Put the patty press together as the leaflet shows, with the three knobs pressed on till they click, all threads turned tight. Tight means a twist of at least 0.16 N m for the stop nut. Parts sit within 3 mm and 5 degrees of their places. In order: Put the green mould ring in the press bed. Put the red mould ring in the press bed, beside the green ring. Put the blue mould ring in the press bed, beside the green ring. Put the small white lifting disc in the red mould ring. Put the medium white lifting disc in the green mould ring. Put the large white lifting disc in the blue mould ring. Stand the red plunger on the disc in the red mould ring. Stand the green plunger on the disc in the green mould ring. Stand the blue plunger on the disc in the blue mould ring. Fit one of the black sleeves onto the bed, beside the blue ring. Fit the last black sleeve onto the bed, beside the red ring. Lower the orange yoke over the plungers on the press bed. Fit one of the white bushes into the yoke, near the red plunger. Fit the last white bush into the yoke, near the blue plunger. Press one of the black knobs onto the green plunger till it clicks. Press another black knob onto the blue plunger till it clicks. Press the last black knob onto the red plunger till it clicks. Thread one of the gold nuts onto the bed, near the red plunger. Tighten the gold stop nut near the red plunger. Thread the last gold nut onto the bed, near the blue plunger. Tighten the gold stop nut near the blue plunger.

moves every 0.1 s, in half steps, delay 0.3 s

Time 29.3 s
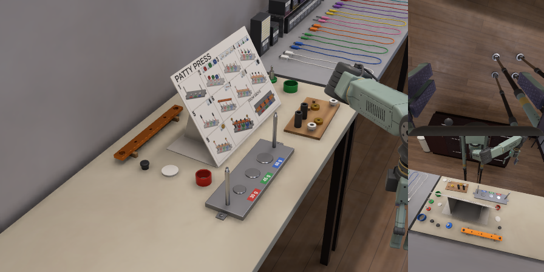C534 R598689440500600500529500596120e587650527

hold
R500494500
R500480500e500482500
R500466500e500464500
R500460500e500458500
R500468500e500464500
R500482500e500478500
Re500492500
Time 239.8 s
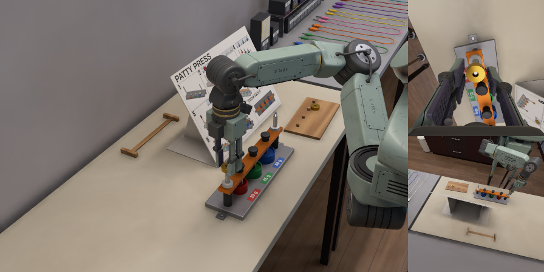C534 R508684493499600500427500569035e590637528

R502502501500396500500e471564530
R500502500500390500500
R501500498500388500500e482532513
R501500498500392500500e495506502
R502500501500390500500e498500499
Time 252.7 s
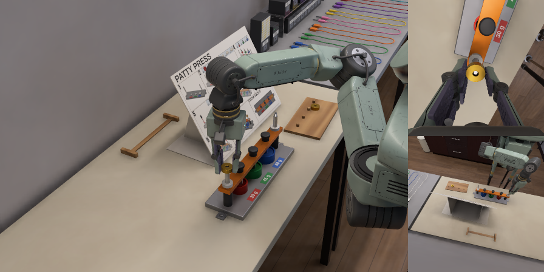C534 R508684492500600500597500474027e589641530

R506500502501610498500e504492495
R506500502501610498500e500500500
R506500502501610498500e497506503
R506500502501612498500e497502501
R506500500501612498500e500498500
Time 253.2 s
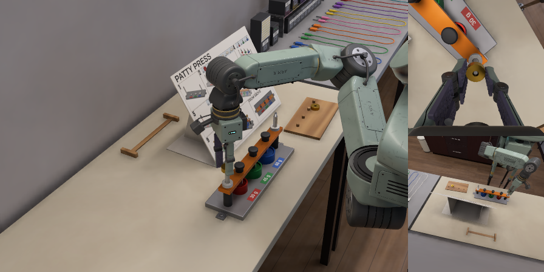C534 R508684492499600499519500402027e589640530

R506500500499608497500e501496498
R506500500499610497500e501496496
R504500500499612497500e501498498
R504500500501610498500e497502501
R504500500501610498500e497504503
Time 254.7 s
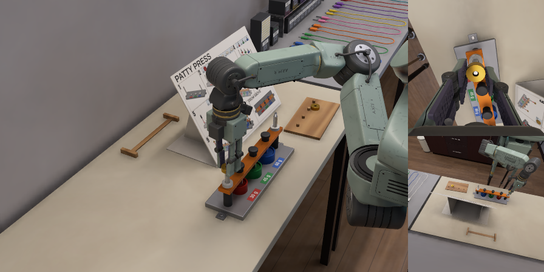C534 R508684493500600500428500569027e590637528

hold
R500500500500500500510
R500500500500500500508
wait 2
R500500500500496500500
R501500498500462500500
R503500499500420500500
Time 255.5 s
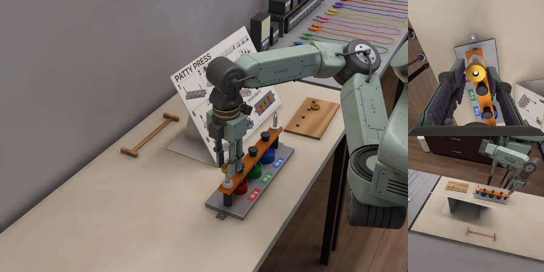C534 R508684493500600500428500569036e590637528

R503500499500396500500e472560528
R500500500500390500500
R500502500501390498500e482530513
R500502500501390498500e498498499
R500500500500392500500e498500499
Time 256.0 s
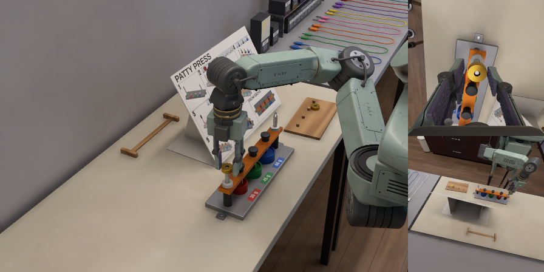C534 R509684493500600500404500527035e587645532

R500498500500392500500e499504502
R500500500500390500500e503496499
R500500500500388500500e498500499
R500500500500390500500e498502499
R500500500500392500500e503494497
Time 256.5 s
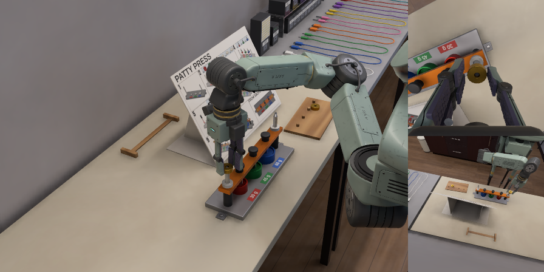C534 R509684493500600500425500434035e585649534

R500500500500392500500e497502501
R500500500500390500500e497504501
R500500500500388500500e503496499
R500500500500390500500e500502500
R500500500500390500500e497504501
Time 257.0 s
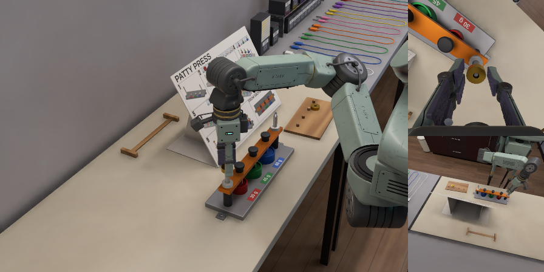C534 R509684492500600500517500401035e585649533

R500502500500388500500e503496499
R500500500500390500500e498500499
R500498500500390500500e497504501
R499500502500390500500e499496497
R500500500500392500500e498500499
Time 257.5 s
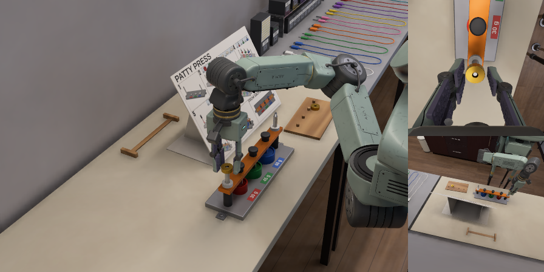C534 R509684493500600500593500462035e585649533

R501500498500390500500e498500499
R500500500500390500500e503496499
R499500502500390500500e496502500
R500500500500390500500e497502501
R500500500500388500500e492512503
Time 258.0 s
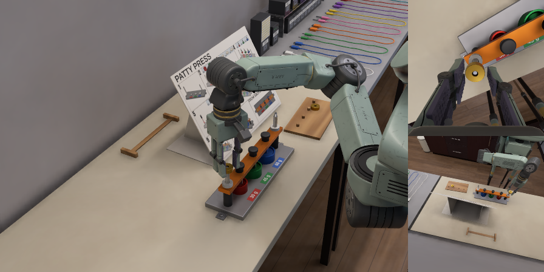C534 R509684492500600500581500559035e585649534

R502500501500392500500e493508502
R500500500500426500500e497504501
R500500500500470500500
hold
R500500500500500500489
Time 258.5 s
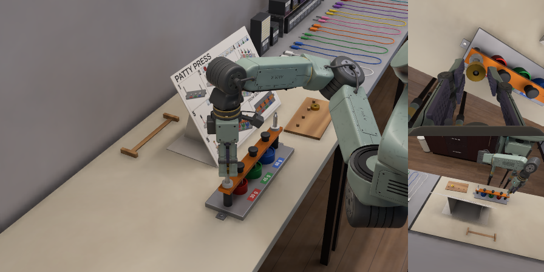C534 R509684492500600500503500600035e584651534

hold
hold
hold
hold
hold
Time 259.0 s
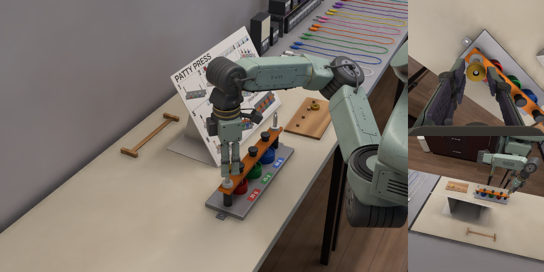C534 R509684493500600500480500598030e584651534

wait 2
R501500498500546500500
R501500498500590500500e525448480
R501500498500610500500
R500500500500610500500e520460482
R500500500500608500500e507482492
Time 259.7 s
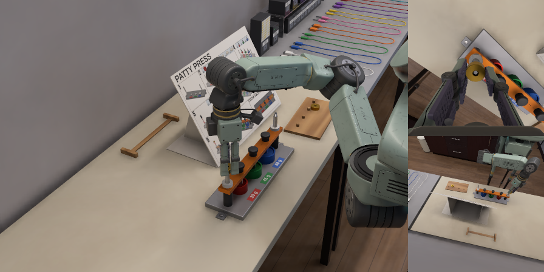C534 R509684493500600500492500600028e585649534

R500500500500612500500e503494497
R500500500500610500500e499504502
R501500503500610500500e503498499
R501500503500610500500e503494497
R502500501500608500500e499504502
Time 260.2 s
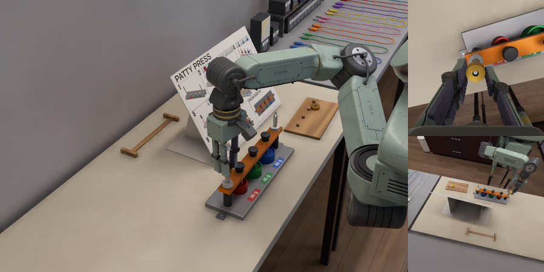C534 R509684492500600500574500568028e589640530

R502500501500610500500e497508503
R502500501501610498500e499502502
R503500503501612498500e500498500
R504500501501610498500e503498499
R504500501501610498500e503496497
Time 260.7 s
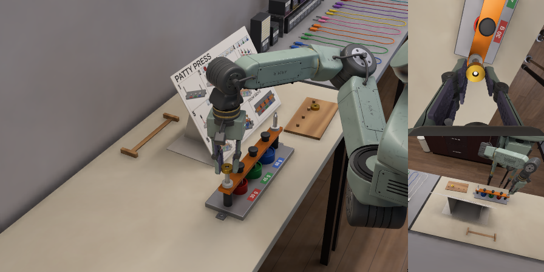C534 R508684492500600500597500474027e589641530

R504500501501612498500e503498499
R504500501501610498500e499504504
R506500502501610498500e500506504
R506500502501608498500e503494497
R506500502501612498500e503496497
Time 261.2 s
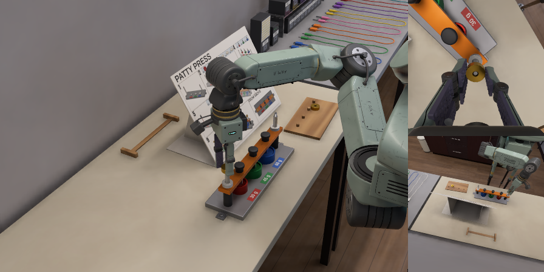C534 R508684492500600500519500402027e589640530

R506500500501610498500e499502502
R506500500499608497500e499502502
R504500500499608497500e502498501
R504500500501612498500e503498499
R504500500501608498500e503494497
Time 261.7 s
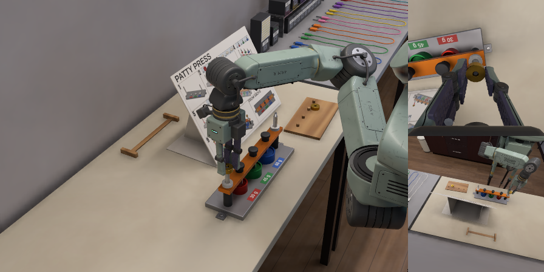C534 R508684492499600500433500425027e589640530

R504500500498610499500e503498499
R504500500498610499500e511480489
R504500500501604498500e507484492
R504500500501566498500e498500499
hold
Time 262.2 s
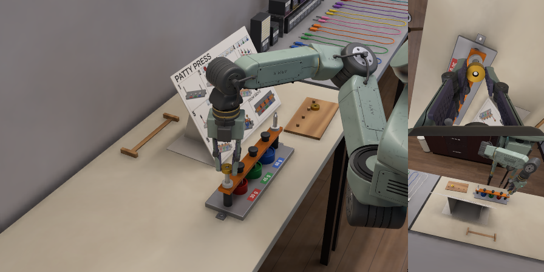C534 R508685493499600500403499525027e590640530

hold
hold
R500500500500500500500
hold
hold
hold
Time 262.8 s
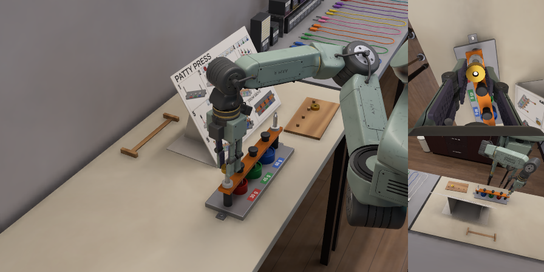C534 R508685493500600500427500569027e590638529

R500500500500500500510
R500500500500500500507
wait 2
R503500499500482500500
R503500499501444498500
R503500499501412498500
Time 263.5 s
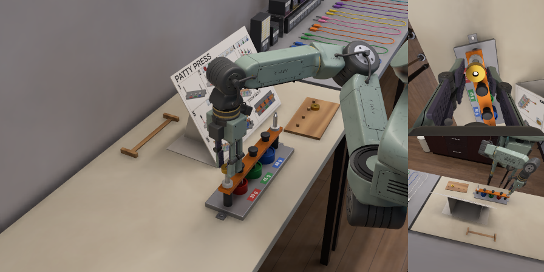C534 R508685493500600500428500569034e590638529

R500500500500400500500e473558526
R500500500500400500500e483540517
R500502500500400500500e489520506
R500500500500398500500e496504500
R500500500500396500500e497504501
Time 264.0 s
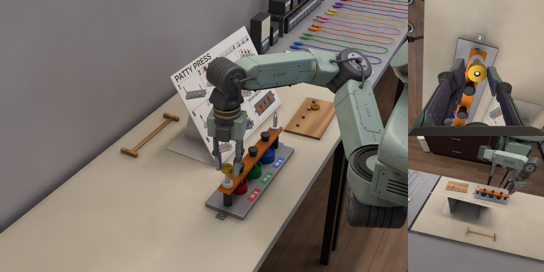C534 R509684493500600500404500529035e586647533

R500500500500396500500e498498499
R500500500500398500500e501492496
R500500500500396500500e501496498
R500500500500398500500e500500500
R500500500500398500500e500500500
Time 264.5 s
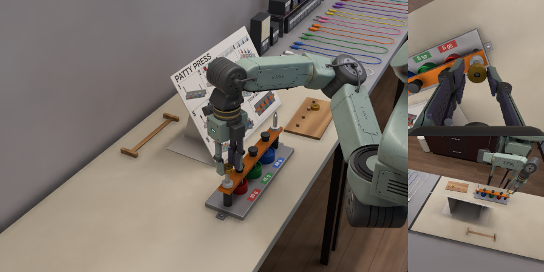C534 R509685493500600500426500433035e585649534

R500500500500396500500e497504501
R500500500500396500500e498500499
R500500500500398500500e497504501
R500500500500398500500e500500500
R500500500500396500500e506490496
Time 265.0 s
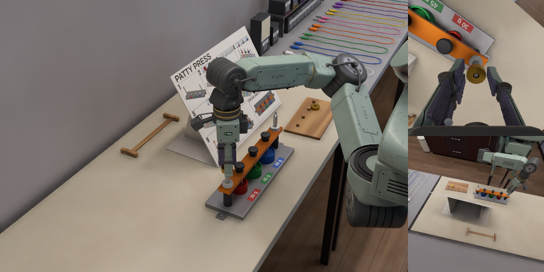C534 R509685493500600500502500400035e585649534

R500500500500396500500e503496499
R500500500500396500500e500500500
R500500500500412500500
R500500500500452500500
R500500500500484500500
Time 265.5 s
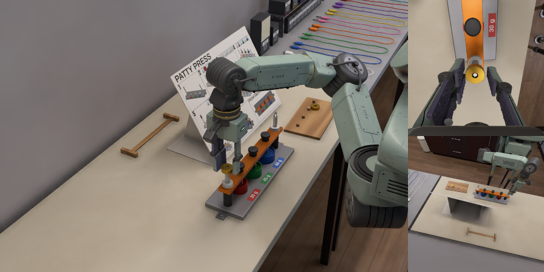C534 R509685493500600500587500451035e585649533

hold
R500500500500500500488
hold
hold
hold
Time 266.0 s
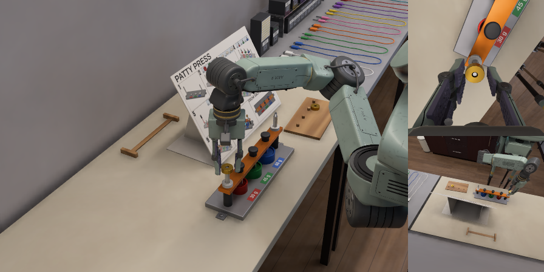C534 R509685493500600500599500490035e584651534

hold
hold
hold
hold
R504500500501544498500
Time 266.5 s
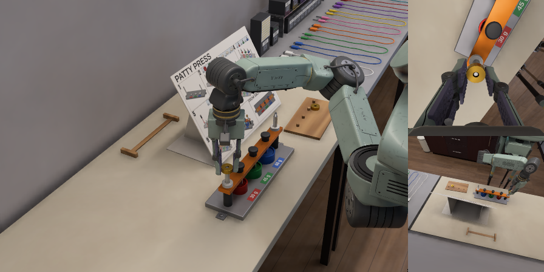C534 R508685493499600500599501490028e584651534

R504500500501588498500
R504500501500604500500e531440475
R504500501500606500500e522456481
R504500501501606498500e511474487
R504500501501606498500e504492495
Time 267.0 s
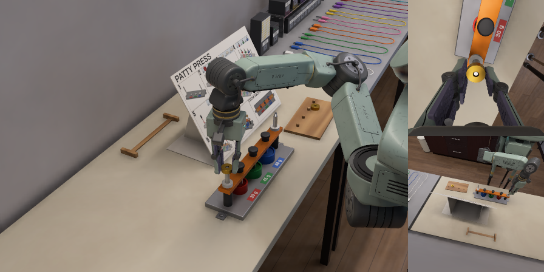C534 R508685492500600500592500461027e586646533

R504500501501608498500e502500501
R504500501499606497500e499502502
R504500500498608499500e499504502
R504500500500610500500e500502500
R504500500501606498500e501496498
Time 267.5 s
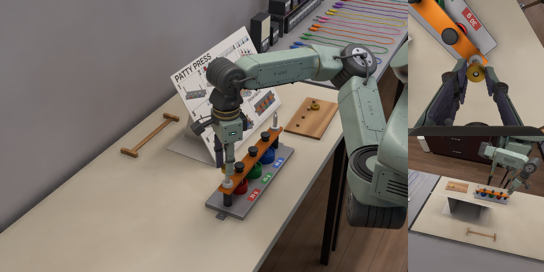C534 R508685492499600500520500402027e589640530

R504500500499608497500e500498500
R504500500499608497500e500500500
R504500500499606497500e500500500
R504500500500606500500e500500500
R504500500500608500500e500500500
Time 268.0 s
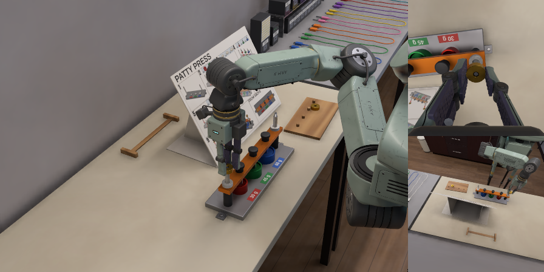C534 R508685493499600500438500422027e589640530

R504500500498608499500e507490494
R504500500498600499500e501498498
R504500501499564497500e497506503
R504500501501528498500
hold
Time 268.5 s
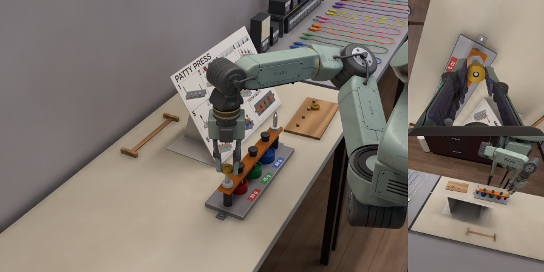C534 R508685493499600500401499517027e590640530

hold
R506500502501514498500
R506500502501522498500
R506500502501518498500
hold
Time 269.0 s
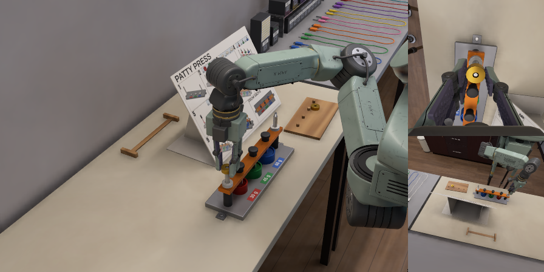C534 R508685492499600500410499543027e589640530

hold
R506500500501514498500
R506500500501522498500
R504500500499518497500e501496498
hold
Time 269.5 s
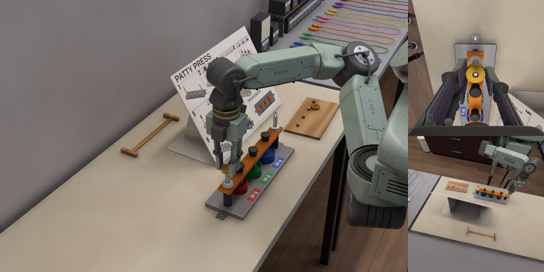C534 R508685492499600500415499552027e590639529

hold
R504500500501514498500
R504500500501522498500
R504500500501518498500
hold
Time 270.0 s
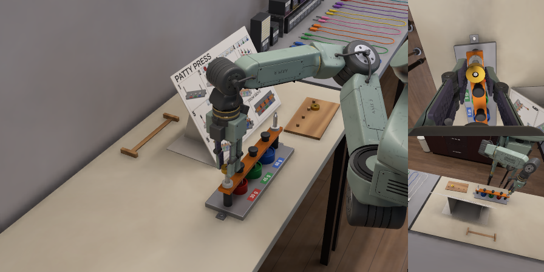C534 R508685493499600500420500560027e590638528

hold
R504500500498512499500
R504500500498522499500
R504500500501518498500
R503500499501508498500
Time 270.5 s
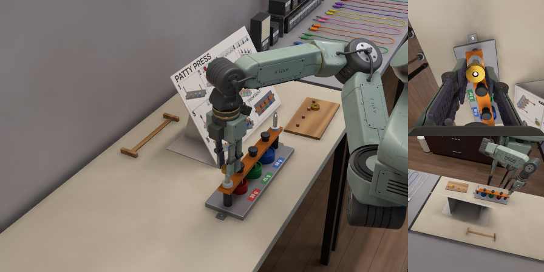C534 R508685493500600500427499568027e591636527

hold
hold
R503500499500502500510
R503500499500502500508
hold
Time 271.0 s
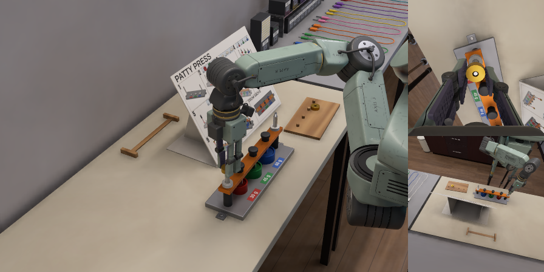C534 R508685493500600500434500575027e592634526

hold
R500500500499476497500
R500500500499434497500
R500500500500402500500e475558531
R500500500500392500500
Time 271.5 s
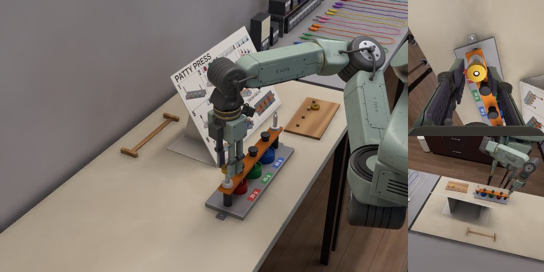C534 R509685493499600500435499576035e592634526

R500500500500414500500
R500500500500458500500
hold
hold
hold
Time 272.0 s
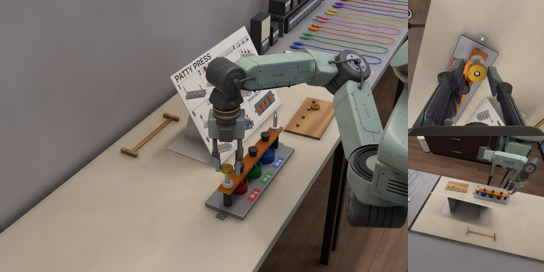C534 R509685493500600500400500507035e587646532

R500500500500500500487
hold
hold
hold
R504500500
hold
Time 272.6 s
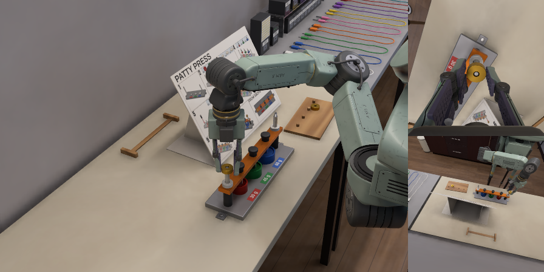C534 R508685493500600500400500505028e586647533

R504500500501506498500
R504500500501518498500
R504500500500520500500
hold
R505500498499504497500
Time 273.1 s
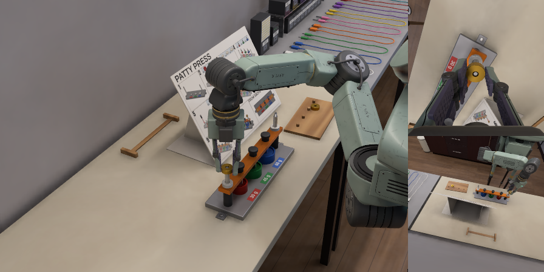C534 R508685493500600500400500507027e586646533

hold
hold
R505500498499512497500
R505500498499522497500
hold
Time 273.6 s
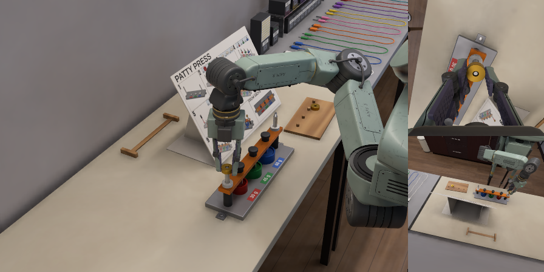C534 R508685493499600500401499515027e587645532

R503500497500506500500
hold
hold
R503500497499502497492
hold
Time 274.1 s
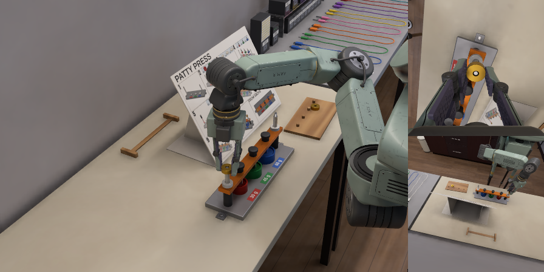C534 R508685493499600500403499525027e588643531

hold
hold
R503500497498506499500e499504502
R503500497498516499500e503498499
R503500497500520500500
